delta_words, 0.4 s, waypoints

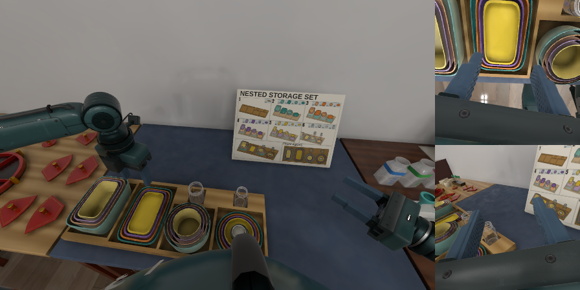R 301 362 232, -67 1 74, 74 0 67, 60. L -221 394 291, 0 100 0, 95 0 -31, 60. Base. Head 8 43. Camera 591, 0 68 73, 100 0 0

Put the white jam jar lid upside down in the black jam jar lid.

done
